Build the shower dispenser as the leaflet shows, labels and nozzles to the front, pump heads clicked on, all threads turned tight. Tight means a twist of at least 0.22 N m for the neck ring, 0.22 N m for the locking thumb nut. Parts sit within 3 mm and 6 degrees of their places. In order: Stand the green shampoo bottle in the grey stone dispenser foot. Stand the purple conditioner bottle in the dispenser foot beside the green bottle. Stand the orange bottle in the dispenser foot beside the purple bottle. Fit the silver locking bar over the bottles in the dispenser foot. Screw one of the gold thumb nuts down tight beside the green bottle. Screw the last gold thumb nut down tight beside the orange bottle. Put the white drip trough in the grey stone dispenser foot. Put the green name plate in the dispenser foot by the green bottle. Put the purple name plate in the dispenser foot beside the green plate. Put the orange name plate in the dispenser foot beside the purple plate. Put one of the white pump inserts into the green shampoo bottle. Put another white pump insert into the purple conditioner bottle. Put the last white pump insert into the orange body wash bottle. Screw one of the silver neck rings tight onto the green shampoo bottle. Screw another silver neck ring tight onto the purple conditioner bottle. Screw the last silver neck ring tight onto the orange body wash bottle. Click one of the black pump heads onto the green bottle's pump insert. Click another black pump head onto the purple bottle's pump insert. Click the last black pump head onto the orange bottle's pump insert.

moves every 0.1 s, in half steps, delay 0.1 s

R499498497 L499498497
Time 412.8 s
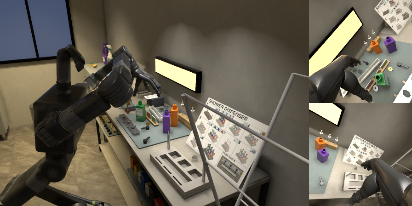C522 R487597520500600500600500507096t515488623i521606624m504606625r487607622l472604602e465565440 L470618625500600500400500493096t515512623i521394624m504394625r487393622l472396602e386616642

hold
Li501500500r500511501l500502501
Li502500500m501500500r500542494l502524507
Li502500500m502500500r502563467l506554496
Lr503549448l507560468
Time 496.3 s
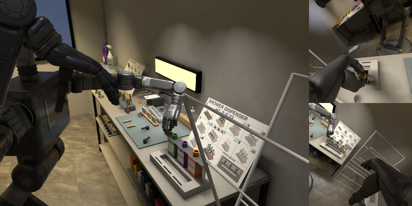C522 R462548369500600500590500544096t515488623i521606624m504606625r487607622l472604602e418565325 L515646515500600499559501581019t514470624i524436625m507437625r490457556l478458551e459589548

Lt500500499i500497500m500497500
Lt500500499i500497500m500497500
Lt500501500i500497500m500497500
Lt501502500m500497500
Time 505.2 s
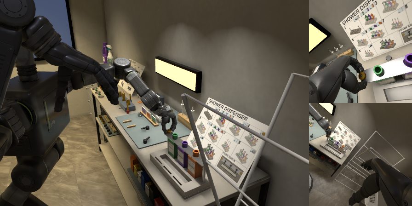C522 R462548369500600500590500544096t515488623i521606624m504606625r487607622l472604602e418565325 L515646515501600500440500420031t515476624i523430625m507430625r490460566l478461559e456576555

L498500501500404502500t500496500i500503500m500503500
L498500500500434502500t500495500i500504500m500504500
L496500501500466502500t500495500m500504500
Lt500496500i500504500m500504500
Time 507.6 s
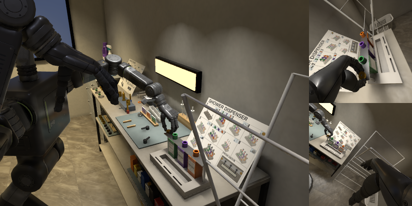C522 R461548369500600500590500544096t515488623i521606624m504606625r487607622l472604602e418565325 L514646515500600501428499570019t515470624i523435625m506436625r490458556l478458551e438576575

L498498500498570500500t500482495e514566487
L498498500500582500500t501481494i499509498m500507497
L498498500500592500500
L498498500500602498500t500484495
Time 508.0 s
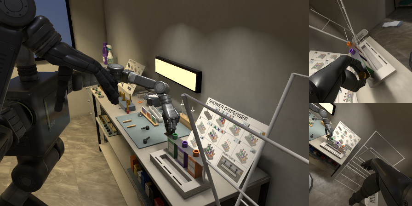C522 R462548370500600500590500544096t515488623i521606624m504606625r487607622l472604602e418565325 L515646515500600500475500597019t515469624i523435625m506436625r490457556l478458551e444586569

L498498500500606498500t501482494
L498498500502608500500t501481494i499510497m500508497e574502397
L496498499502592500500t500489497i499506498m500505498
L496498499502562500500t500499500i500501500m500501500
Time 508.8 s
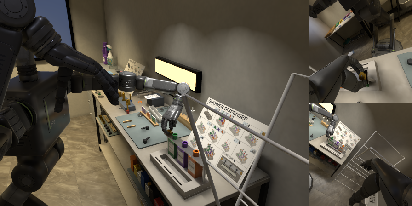C522 R461548369500600500590500544096t515488623i521606624m504606625r487607622l472604602e417565325 L515646515500600499565501576024t515473625i523434625m506435624r490457556l478458551e460588546

Lt500501499i500498500
Lt500501500
hold
L500498502t500501500r500501502l500501502
Lt500501500i500499500m500499500r500501504l501502503
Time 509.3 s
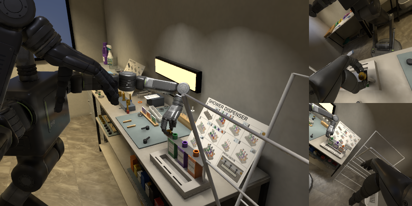C522 R462548369500600500590500544096t515488623i521606624m504606625r487607622l472604602e417565325 L515646515500600500565501576028t515474624i523431625m506432625r490457556l478458551e460588546

Lr500503505l501502506
Lt500501501m500499501r500501506
Ll500500503
L498498501500498500500t500501500r500499503l500500502
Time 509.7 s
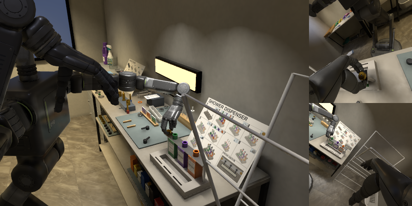C522 R462548369500600500590500544096t515488623i521606624m504606625r487607622l472604602e417565325 L515646515500600500565500576030t515476624i523430625m506430625r490460563l479461557e460588546

L498498501500480500500r500500502l500500502
L498498501500454498500r500500502
L497498503500426498500e455496581
L497498505498406500500
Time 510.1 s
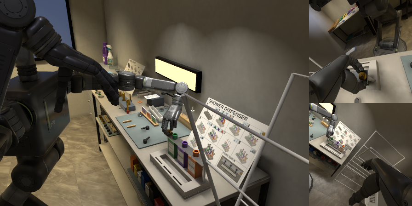C522 R462548369500600500590500544096t515488623i521606624m504606625r487607622l472604602e417565325 L515646515500600501546499589031t515476624i523430625m506430626r490460565l479460559e455588556

L497498505498396500500
L498496501498394500500e430484579
L498496500499402498500
L498496500499412498500e456452544
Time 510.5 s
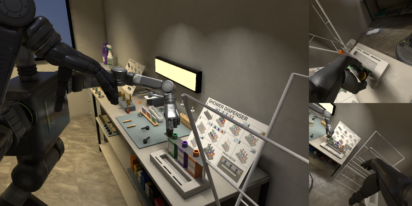C522 R461548370500600500590500544096t515488623i521606624m504606625r487607622l472604602e418565325 L515646515500600501473499596031t515476624i523430625m506430626r490460566l479460559e441585572

L498498500499420498500e473436526
L498498500498428500500
L496498499498438500500
L496500499500442500500e498468500
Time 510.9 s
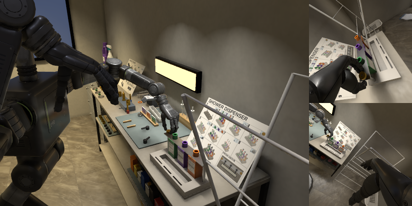C522 R461548369500600500590500544096t515488623i521606624m504606625r487607622l472604602e418565325 L515646515500600500426500567031t515476624i523430625m506430626r490460566l479460559e437574576

L498498500500438500500
L500498498498436500500
L500500500500436500500
L500498500500428500500
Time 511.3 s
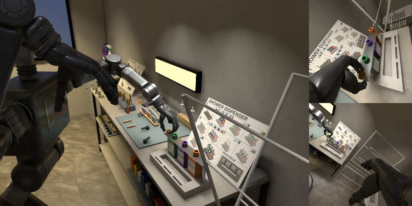C522 R461548369500600500590500544096t515488623i521606624m504606625r487607622l472604602e417565325 L514646515500600500404500528031t515476624i523430625m506430626r490460566l479460559e439572575

L500496500500414500500e538502466
L502498500500400498500
L502498499500396498500
L500500500500394500500e561508429
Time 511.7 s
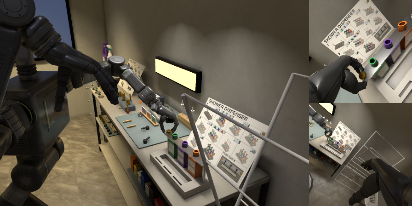C522 R461548369500600500590500544096t515488623i521606624m504606625r487607622l472604602e417565325 L514646515500600500406500465031t515476624i523430625m506430626r490460566l479460559e448574566

L500498500500392502500
L500498500500392502500
L498500500501392502500e546522423
L496500499501406502500t500496500i500503500m500505500
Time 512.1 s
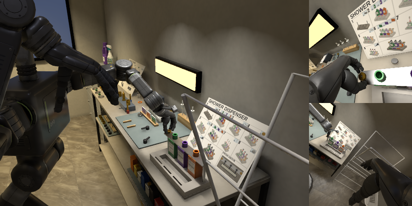C522 R462548369500600500590500544096t515488623i521606624m504606625r487607622l472604602e417565325 L515646515501600500458500409031t515476624i523430625m506430626r490460566l479460559e459577550

L496498499500436502500t500495500i500504500
L498498501500468502500m500506499
Lt500496500i500504500m500501499
L498498501500498500500t500497500i500504500
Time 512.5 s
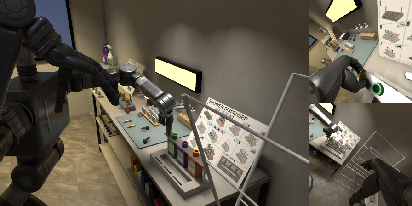C522 R462548369500600500590500544096t515488623i521606624m504606625r487607622l472604602e418565325 L515646515500600500498500400023t515472624i523434625m506435625r490460566l479460559e462580544

L498498501t501492498i500503499m500505498r500500499l500500499
L498498501500508500500t502482494i499507498m499510497r500500497l500500497
L498498501500530500500t502477492i498510497m499512496l501500497e491486518
L498498501500556500500t502480493m500510496r500500497
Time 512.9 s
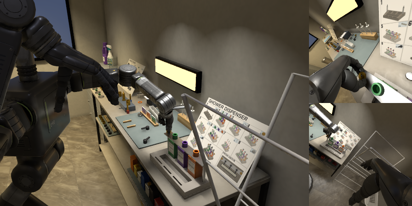C522 R462548369500600500590500544096t515488623i521606624m504606625r487607622l472604602e418565325 L515646514500600500493500400019t515469624i524435625m506436625r490460564l478460557e461578546

L499498504500582500500t501481494i499511497r500500497l501499498
L499498504498600500500t500482494i499510497m500509497l500500498e459480570
L499498504498606500500i499509497r500500497l500500498
L498498501500606500500t500481493m500509497l500500498e444482574
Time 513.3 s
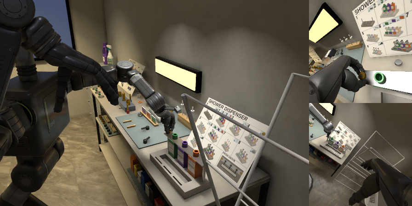C522 R461548369500600500590500544096t515488623i521606624m504606625r487607622l472604602e418565325 L515646515500600500436500424018t516469624i524436625m506437625r490460561l479460555e453575559

L498498501500606500500t500480493i498509497r500499497l500499498
L498498501498606500500
L497498503498604500500e443494556
L498498501500596500500t500482494r499499498l500499498e460482535
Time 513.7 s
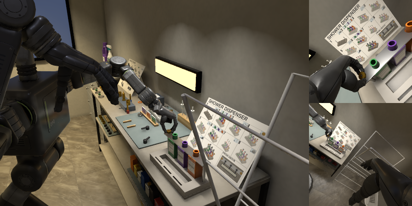C522 R461548369500600500590500544096t515488623i521606624m504606625r487607622l472604602e417565325 L514646515500600501400500491018t516469624i523436625m506437625r490459558l479459553e441573573

L498498501500580500500e477478519
L500498502498564500500
L500498502498558500500
L500498502498556500500t499483494r500499500
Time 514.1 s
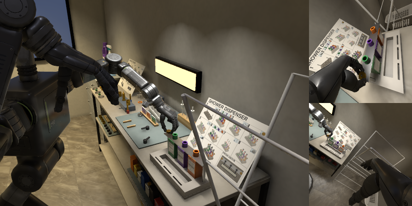C522 R462548369500600500590500544096t515488623i521606624m504606625r487607622l472604602e418565325 L514646515500600501411500545018t516469624i523436625m506437625r490458556l478458551e438570575

L500498502500558500500e499532504
L500498502500558500500e499550504
L500498502500558500500e507558496
L500498502500570500500e517562484
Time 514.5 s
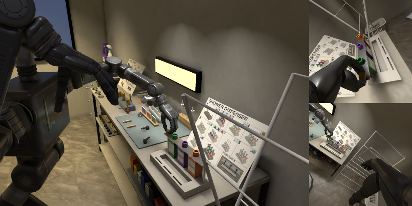C522 R461548369500600500590500544096t515488623i521606624m504606625r487607622l472604602e418565325 L515646515500600500437500578018t516469624i523436625m506437625r490457556l478458551e438579575

L500498502500584500500
L500498502500596500500
L500498502500602498500
L500498502500606498500
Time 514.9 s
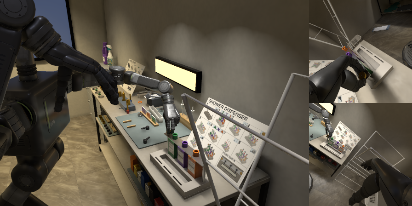C522 R462548369500600500590500544096t515488623i521606624m504606625r487607622l472604602e417565325 L515646515500600500495500600018t516469624i523435625m506437625r490457556l478458551e448588565

L498498501502608500500t498483494e574500397
L498498500502588500500t499491498i499505499m500505498
L498498500502558500500t501500500i500499500m500501500
L498498501502526499500t501500500m500499500
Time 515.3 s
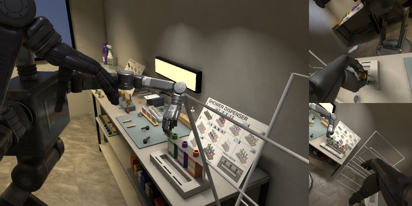C522 R462548369500600500590500544096t515488623i521606624m504606625r487607622l472604602e417565325 L515646515500600498559501581019t516470624i523436625m506437625r490457556l478458551e459588548

L497498503502510499500t500501500i500498500m500498500
Li500498500m500497500
L500498502502500500500t499502500i500497500m500497500
Lt500503499i500498500m500497500
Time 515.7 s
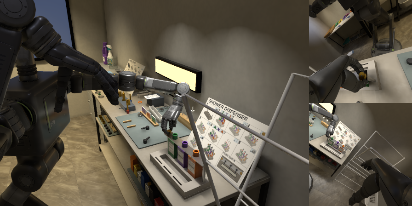C522 R461548369500600500590500544096t515488623i521606624m504606625r487607622l472604602e417565325 L515646515500600499565501576024t516472624i523433625m506434625r490457556l478458551e460588546

hold
L498498501500486500500t499502500m500498500r500500503l500502504
L498498501500462500500i500499500r500501504l500501503
L497500503500434500500t499501501r500502507l501502506e459498572
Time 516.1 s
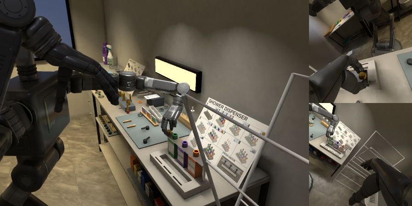C522 R462548369500600500590500544096t515488623i521606624m504606625r487607622l472604602e417565325 L515646515500600500559500581029t516475624i523432625m506431625r490458558l478460553e458588550

L497500505500410498500r500501504l501501504
L497498503499394498500r500499503l500500503
L498496501499388498500r500500502l500500502e424486588
L496496501498394500500r500501503e437470569
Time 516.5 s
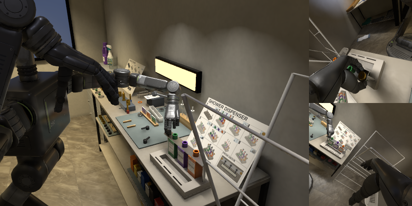C522 R461548369500600500590500544096t515488623i521606624m504606625r487607622l472604602e418565325 L515647515500600501496499600030t515476625i523431625m506431625r490458563l478460558e445587569

L496496499498410500500
L498498500499424498500l501500501e468468529
L498498500499430498500
L498498500498434500500
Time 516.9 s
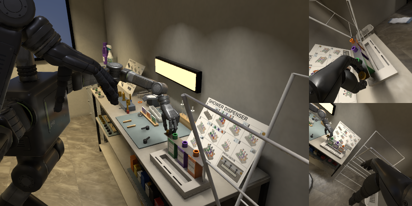C522 R461548369500600500590500544096t515488623i521606624m504606625r487607622l472604602e417565325 L515646515500600501436499577030t515476625i523431625m506431625r490460566l479461559e437579576

L497500497498434500500
L499498498498434500500e495510505
L498498500500428500500e498542501
L500500502500418500500e509560490
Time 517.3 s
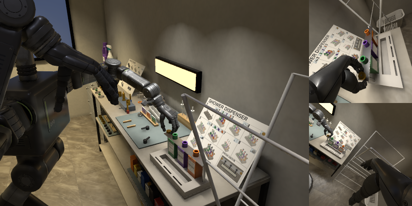C522 R461548369500600500590500544096t515488623i521606624m504606625r487607622l472604602e418565325 L514647515500600500408500539030t515476625i523431625m506431625r490460566l479461559e436582577

L502496500500410498500e522552477
L502498500500400500500
L502498500500404500500t500495500i500503500m500504500
L500498500502432500500t500494500i500504500m500505500
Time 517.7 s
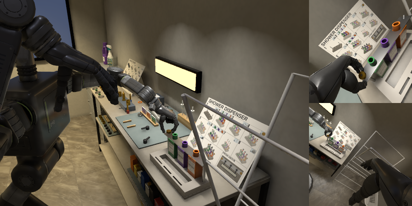C522 R461548369500600500590500544096t515488623i521606624m504606625r487607622l472604602e418565325 L514646515500600499404500473030t515476625i523431625m506431625r490460566l479461559e443590570

L500500500502466500500i500504500m500505500
Lt500499500i500504500m500504500
Lt501496499i500501500m500502499
L498498501t502483495i499505498m500506497r500500498l500500498
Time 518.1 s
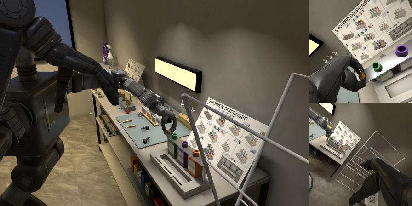C522 R461548369500600500590500544096t515488623i521606624m504606625r487607622l472604602e418565325 L515646515501600500413501451022t515472625i524435625m506436626r490460566l479461559e446591567

L498498501500506500500t503473490i499510496m500511495r500500497
L500498502500524500500i499511496m500512495r500500497l501500497
L500498502500548500500r500500497
L500498502500572500500r500500497l501499498
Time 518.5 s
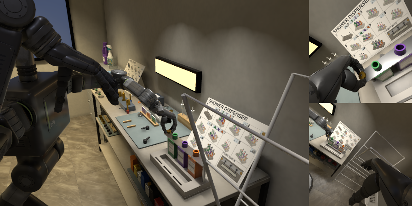C522 R461548369500600500590500544096t515488623i521606624m504606625r487607622l472604602e418565325 L514647515500600500407500462018t515469624i524436624m506437625r490460563l479461557e443590570

L500498502500586500500t502477492m499510496r500500497l500500498e457484541
L500498500500590500500t501478492i498510497r500500497l500500498
L498498500500586500500t501480493m500509496l500500498e473478524
L498498500498580500500i498509498m500508497r500499497l500499498
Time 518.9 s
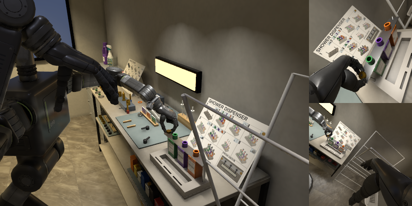C522 R461548370500600500590500544096t515488623i521606624m504606625r487607622l472604602e418565325 L514647515500600501403499523018t516469624i524435625m505437625r490460560l479460554e436587577

L498498501498576500500t500481494l500499498
L498498501500574500500
L500498500500574500500t499483494r500499499l500499499
L500498500498568500500t499489497i500507498m500505498
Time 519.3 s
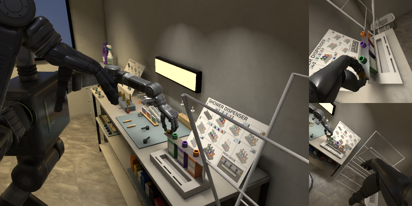C522 R461548369500600500590500544096t515488623i521606624m504606625r487607622l472604602e418565325 L515646515500600501429500570018t516469624i523435625m505437625r490459557l478459552e436587576

L498498500498548500500t500497500i500501500m500501500r500500501
L498498500500526498500t500501500i500499500m500499500r500501501l500501501
L496498499500512500500i500498500m500498500
L496498499500504500500t499501499i500498500m500497500
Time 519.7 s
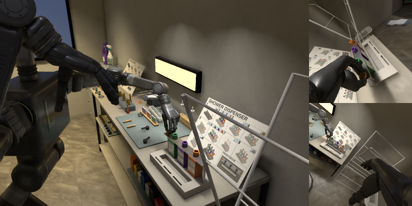C522 R462548369500600500590500544096t515488623i521606624m504606625r487607622l472604602e418565325 L515646515501600500453501588021t517471625i523433625m505436625r490459558l478459552e438589574

Lt500502500i500497500m500497500
Lt500503500m500496500
Li500499500
L500498502500484500500t499503500r500500502l501501502
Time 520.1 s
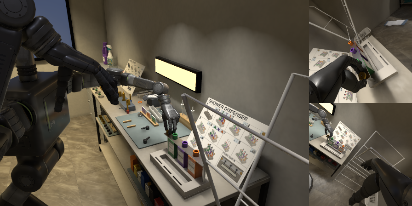C522 R461548369500600500590500544096t515488623i521606624m504606625r487607622l472604602e418565325 L515646515501600500454501589027t516473624i523430625m505432625r490459558l478460552e438589574

L498500501500462500500m501499500l501501504
L498498500500444500500m501499500r500499504l500501503
L498498500500434500500r500500504l500500502
L499498498500430500500i501500500r500500502l500500502e487502509
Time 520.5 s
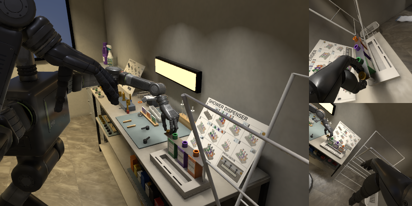C522 R461548369500600500590500544096t515488623i521606624m504606625r487607622l472604602e418565325 L515647515500600500429500570030t515476624i523431625m506431625r491459561l478461556e435587577

L499498498500424500500r500500502e492534500
L498498500500418500500r500500502l500500502e500546492
L500498500500412500500
L500500500500406500500r499500502l500500502
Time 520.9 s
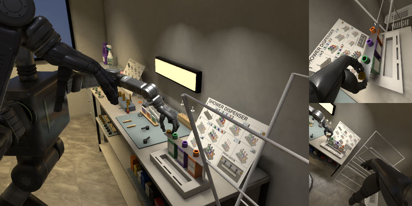C522 R461548369500600500590500544096t515488623i521606624m504606625r487607622l472604602e418565325 L514647515500600500402500521030t515476624i524431625m506430625r491459564l478461558e435594576

L502498499500402498500l501500501
L500500500500400500500i500501500
L500498500500418500500t500494500i500506500m500506500
L498498500502450500500t500490500i500510500m500511500
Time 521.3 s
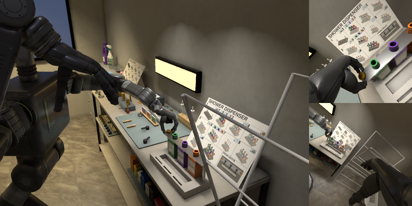C522 R461548369500600500590500544096t515488623i521606624m504606625r487607622l472604602e418565325 L515647515501600499411500453030t515476624i524431625m506431625r490459566l479461559e445599566

L498498501501478502500t501489498i499505499m500505499r500500499l500500499
L498500501501492502500t502475491i498511496m499510495r500500497l500500498
Lt505462481i497518492m499517490l501500497
Lt506462481i497519492m499518491r500500497
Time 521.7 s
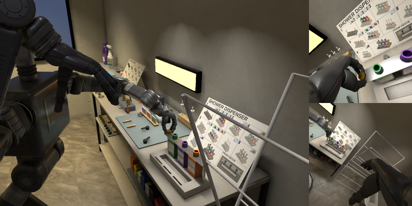C522 R462548369500600500590500544096t515488623i521606624m504606625r487607622l472604602e418565325 L514647514500600500420500440018t514469624i524436625m506436625r490459564l479461558e447599563

L499498504t506462481i496521492m499520491r500500497l501499498
Ll500500498
L499498504500500500500i496521492r500500497l500500498
Lm502518491l500500498
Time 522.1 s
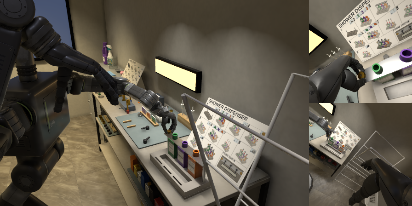C522 R462548369500600500590500544096t515488623i521606624m504606625r487607622l472604602e418565325 L515647514500600500420500440016t515468624i524437625m503437624r490460561l479460555e447599563

Lt505465483i497519493m502517492r500499497l500499498
L499498504500506500500
L498498501500518500500t503470487i497517494m501514494r500499498l500499498e493488513
L498498501500530500500t503467485i497518493m501515493r500499498
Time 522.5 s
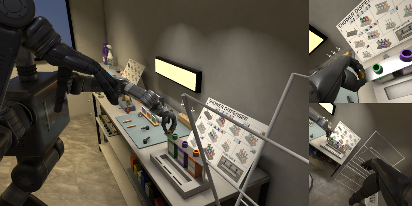C522 R461548369500600500590500544096t515488623i521606624m504606625r487607622l472604602e418565325 L514647514500600500418500443016t516468624i524437625m505437625r490459558l478460553e446598564

L498498501500538500500t502468485l500499499
L498498500498542500500t500472488i497516494m500513494r500499499l500499499
L498498500498546500500t500469486i497517493m500514493r500499499
L498498500500540500500
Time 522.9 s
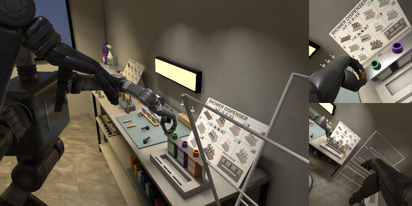C522 R461548369500600500590500544096t515488623i521606624m504606625r487607622l472604602e418565325 L514647515500600500405500468016t518468624i524436625m506437625r490458556l478458551e441597570

L498498500500532500500
L498498500500526500500t499468485i496518493
L498498500498526500500
L498498500498526500500t499467484i496519493m500515493
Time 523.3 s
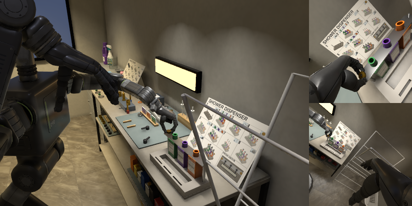C522 R462548369500600500590500544096t515488623i521606624m504606625r487607622l472604602e418565325 L514647515500600501400500490016t518468624i524436625m506437624r490457556l478458551e438596573

L498498500500526500500t499466484
L498498500500526500500m500516493
L499498498500526500500t498467484i497521492
L499498498500524500500t497467484e491488510
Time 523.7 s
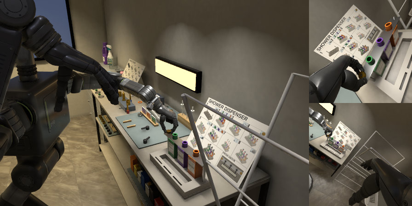C522 R461548370500600500590500544096t515488623i521606624m504606625r487607622l472604602e418565325 L514647515500600500400500509016t519468624i523436625m505438624r490457556l478458551e435595575

L497498497500526500500
L497498497500526500500
L497498497500526500500t496468485i498520493m501515493
L497498497500526500500
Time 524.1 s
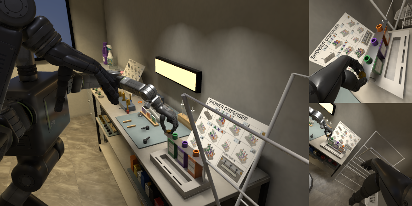C522 R462548370500600500590500544096t515488623i521606624m504606625r487607622l472604602e418565325 L514647515500600500404500526016t519468624i523436625m505438625r490457556l478458551e434593577

L497498495498526500500t494468485
L495498495498526500500
L495498495500528500500t494469486i496517494m500513494
L495498495500522500500t493470486
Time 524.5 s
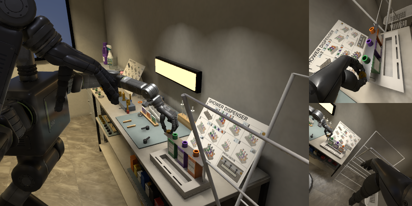C522 R462548370500600500590500544096t515488623i521606624m504606625r487607622l472604602e418565325 L514647515501600500410501543015t519468624i526437625m506438625r490457556l478458551e433593577

Lt493471487m500512494
Lt492471487
hold
Lt495473489i496517494m500511495
Lt496487496i498508498m500506498
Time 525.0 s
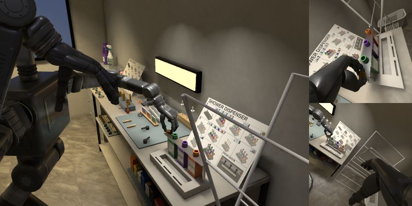C522 R462548370500600500590500544096t515488623i521606624m504606625r487607622l472604602e418565325 L514647515501600500413501549017t519469624i525435626m505438625r490457556l478458551e433592578

Lt501500500i501500500m501500500
Lt500501500i501499500m501499500
Lt500501500i500499500m501498500
Lt499502500i500498500m500498500
L496498493t499503500i500497500m500497500
Lt498506500i499496500m501494500r500501502l500501501
